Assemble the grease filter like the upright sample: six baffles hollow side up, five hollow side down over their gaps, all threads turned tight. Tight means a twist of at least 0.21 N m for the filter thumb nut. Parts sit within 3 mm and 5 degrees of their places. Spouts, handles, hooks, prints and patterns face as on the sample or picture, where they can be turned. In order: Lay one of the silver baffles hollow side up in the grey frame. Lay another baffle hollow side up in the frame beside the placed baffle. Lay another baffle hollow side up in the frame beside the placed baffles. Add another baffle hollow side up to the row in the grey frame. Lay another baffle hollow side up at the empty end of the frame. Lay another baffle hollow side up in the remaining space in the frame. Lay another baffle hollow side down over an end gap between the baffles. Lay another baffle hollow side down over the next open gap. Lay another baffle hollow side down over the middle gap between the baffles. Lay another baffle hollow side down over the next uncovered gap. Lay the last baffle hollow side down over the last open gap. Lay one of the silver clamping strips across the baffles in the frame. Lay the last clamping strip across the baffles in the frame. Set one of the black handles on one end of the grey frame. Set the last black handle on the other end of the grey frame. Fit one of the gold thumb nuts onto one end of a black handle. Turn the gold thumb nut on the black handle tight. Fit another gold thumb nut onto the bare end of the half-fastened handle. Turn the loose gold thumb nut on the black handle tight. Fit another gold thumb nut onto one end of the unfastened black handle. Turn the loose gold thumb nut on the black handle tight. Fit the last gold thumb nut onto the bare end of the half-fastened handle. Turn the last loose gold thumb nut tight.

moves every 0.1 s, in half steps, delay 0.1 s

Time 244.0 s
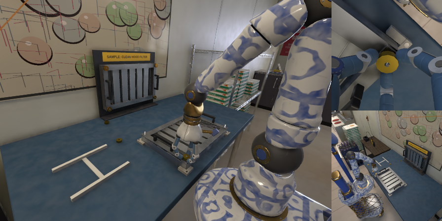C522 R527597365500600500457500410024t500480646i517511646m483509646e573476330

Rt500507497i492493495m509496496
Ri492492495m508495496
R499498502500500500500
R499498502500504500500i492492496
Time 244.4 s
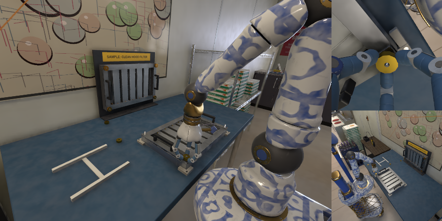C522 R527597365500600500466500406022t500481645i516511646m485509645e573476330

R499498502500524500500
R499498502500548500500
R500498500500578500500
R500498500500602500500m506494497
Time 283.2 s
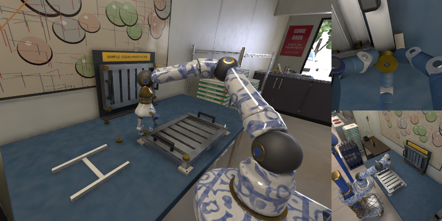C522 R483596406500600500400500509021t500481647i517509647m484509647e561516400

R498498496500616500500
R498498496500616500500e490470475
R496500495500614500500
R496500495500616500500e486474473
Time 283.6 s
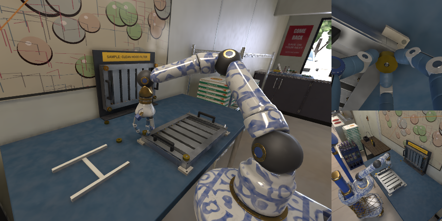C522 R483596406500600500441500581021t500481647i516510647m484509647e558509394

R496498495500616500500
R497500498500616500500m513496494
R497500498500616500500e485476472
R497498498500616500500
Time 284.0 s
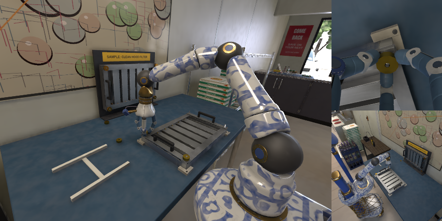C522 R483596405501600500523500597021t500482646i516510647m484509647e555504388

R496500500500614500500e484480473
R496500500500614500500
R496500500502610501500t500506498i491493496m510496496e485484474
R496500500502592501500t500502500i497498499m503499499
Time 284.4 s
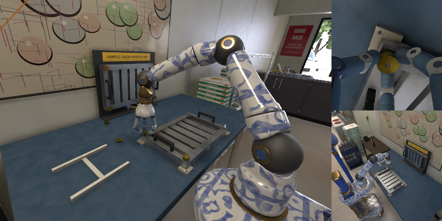C522 R483596405500600500588500547021t500482646i517511647m485510647e552499382

R497500501500562500500t500499500i500501500m499500500
R497500501500512500500t500498500i501500500
R498500499500462500500t500498500i501501500m498500500
R500500500499422502500t500497500i501500500m498500500e513512520
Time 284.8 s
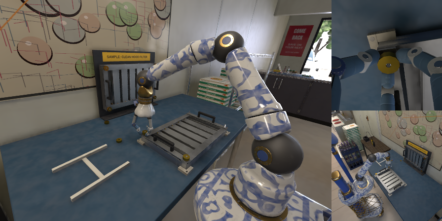C522 R482596405500600500598500520025t500481647i519512648m483511647e551499381

R500500500499398502500t500495500i503501499m496502499
R502500501500388500500i503501499m496502499e519520530
R500498500500386500500i502500499
R500500500500386500500m499501500
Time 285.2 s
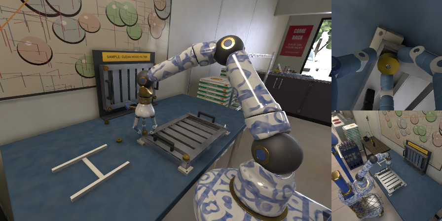C522 R482596405500600500558500581033t500476647i521513647m479512646e554503387

R500500500499384502500e518524532
R500500500499384502500
R501500503500386500500m500499500e516528531
R500500500500386500500
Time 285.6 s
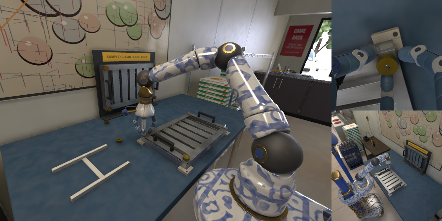C522 R482596405500600500477500597034t500475647i522512647m478513646e558508393

R500500500500386500500e514530527
R500500500500386500500
R500500500500386500500e512532526
R500500500499384502500
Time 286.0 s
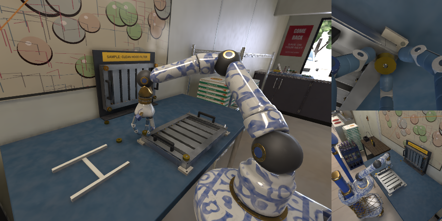C522 R482596405500600500412500547034t500475647i522512647m478512646e560514399

R500500500499386502500e510532522
R500500500500384500500
R500500500502386501500e505532519
R501500498502386501500
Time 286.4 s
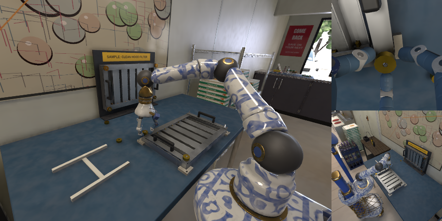C522 R482596405500600500407500464034t500475647i522512647m478512646e562521403

R501500498500386500500e503532518
R500500500500386500500
R500502500500386500500t500503500i498499500m502499500e502532515
R500500500500386500500t500509500i493496500m507496500
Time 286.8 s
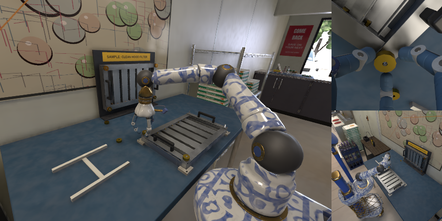C522 R482596405500600500465500406034t500476647i522512647m478512646e563528407

R500500500500388500500t500504500i497498500m503499500e503528511
R500500500502406501500t500503498i495497498m504498498
R501500498502434501500t500505496i493496495m506497496
R501500498500466500500t500506496i491494494m508495495
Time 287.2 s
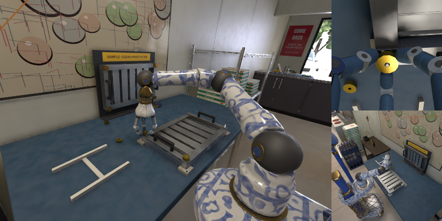C522 R482596405500600500537500407024t500480646i518511646m483510646e563532408

Rt500505498i494495497m505497498
R498498499500498500500i496495498m504498499
hold
hold
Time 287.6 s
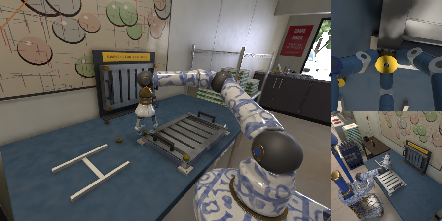C522 R482596405500600500547500412023t500480646i517511646m484509645e563532408

R500498500500524500500e500500500
R500498500500552500500
R500500500500582500500
R500500500500602500500e499476490
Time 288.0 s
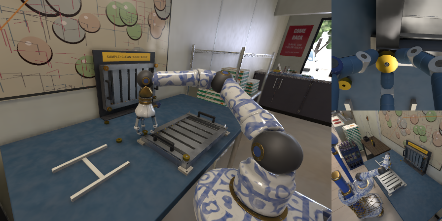C522 R482596405500600500513500401023t500480646i518509646m485510645e563530408

R500498500500612500500t500506498i492495497m504495498
R500498500498616499500t500507497i491495496m505495497e496474488
R500498500498616499500m506494497
R498498499500616500500t500508497m506495497e495472485
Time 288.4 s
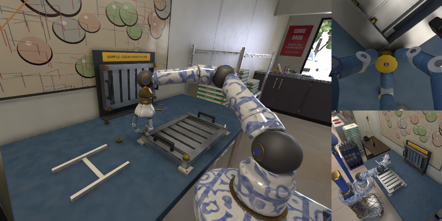C522 R482596405500600500435500424022t500480646i517509646m484509645e562524405

R499498497501616498500
R501498498498614499500t500508497e494472482
R501498498500614500500
R499498497500614500500e494470480
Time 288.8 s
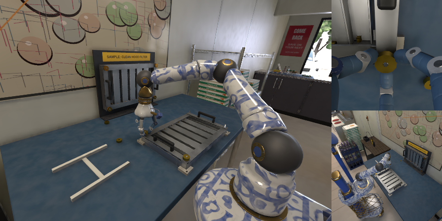C522 R482596406500600500401500489022t500480646i516509646m484509645e561517401

R499498497500614500500
R499498497500616500500i494494497e492470479
R499498497500616500500
R499498497499616502500
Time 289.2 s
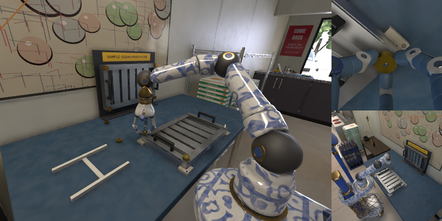C522 R482596406501600501426500567022t500480646i515510646m483509645e559511396

R498498496499616502500e488474474
R498498496498614499500i495493496m508494496
R497498498498616499500
R498498496500614500500e485476472
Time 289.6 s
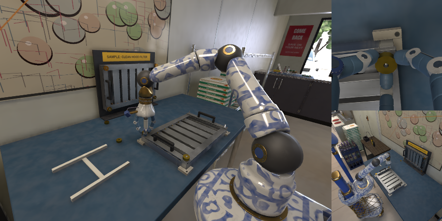C522 R483596406501600500502500600022t500481646i516510646m483510645e556505390

R498498496502614501500
R497498498500616500500e485480472
R495498497500614500500
R497498498500610500500t500505498i495495497m506494497e484484473
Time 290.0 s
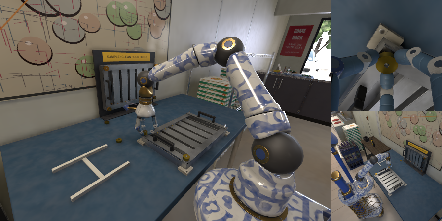C522 R483596406500600500577500564022t500481646i516510646m483510645e553501384

R497498498500590500500t500501499i498498499m502498499
R496498500500562500500t500499500i499500500m499500500
R496498500500512500500t500498500i501500500m498500500
R498500499502464501500t500497501i501500500m498500500
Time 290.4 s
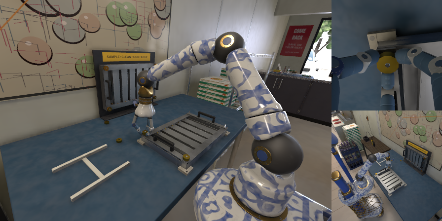C522 R482596405500600500599500513025t500481646i518511646m482512646e551499381

R500500500502422501500t500497500i502500499e512512522
R500500500500396500500i501500499m499501500
R500500500500386500500
R500500500500386500500e516522531
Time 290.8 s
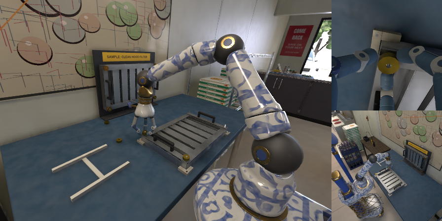C522 R482596405500600500574500567029t500478646i520511646m480512646e553501385

R502500501500384500500
R501500503499384502500m501500499e518526532
R501500498500384500500t500499501m501499500
R501500498500386500500t500498501i501501501m499500501e514528530
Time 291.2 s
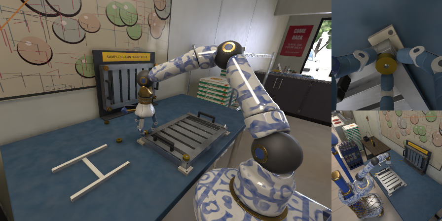C522 R482596405500600500498500600030t500477646i520512645m480512646e557506391

R498500499500386500500m499500501
R499500502500386500500e513532529
R500500500500384500500i501500500
R500500500500386500500i501500500e510532525
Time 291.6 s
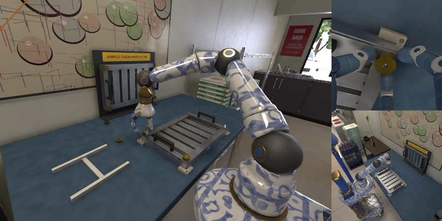C522 R482596405500600500424500564032t500476647i521512646m479512647e560513398

R500500500500386500500m499500500
R500500500500384500500e509534524
R500500500500386500500
R501500498500384500500
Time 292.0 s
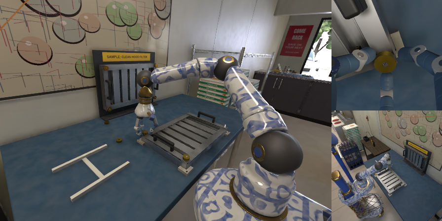C522 R482596405500600500401500485033t500476647i521512646m479512647e561520402

R501500498500384500500e506532518
R500500500500386500500
R501500503500384500500e504534517
R500500500500386500500t500503500i498499500m503499500
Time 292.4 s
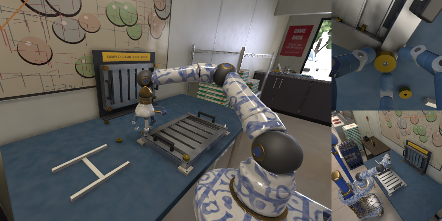C522 R482596405500600500456500410033t500476647i521512646m478512647e562526406

R501500498500386500500t500508500i493496500m507496500e503530514
R501500498500390500500t500502500i499499500m502499500
R500500500500408500500t500504498i495497498m506497497
R498500499499434502500t500506496i492495495m508496495e499516506
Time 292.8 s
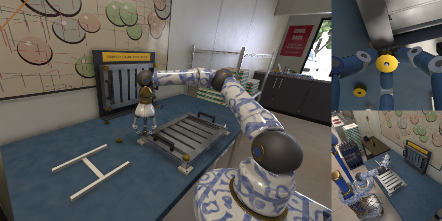C522 R482596405500600500525500403026t500479647i518511647m482510647e562531408

R500500500499464502500t500507496i490494495m509495495
R500500500502488501500t500505498i493495496m505497498
Rt500503499i495495498m503498499
R500498500500500500500
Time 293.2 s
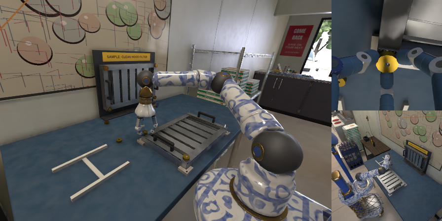C522 R482596405500600500547500411022t500481645i517511645m484509645e563533409

hold
Rm504498498
R498500499500504500500
R498500499500524500500
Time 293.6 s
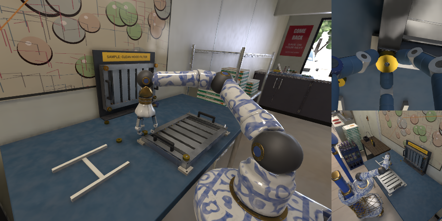C522 R482596405500600500546500411023t500480646i517511646m484509645e563533409

R500498500500550500500e499492497
R500500500500578500500
R500500500500602500500i494496497m502497499
R500498500500614500500e497474489
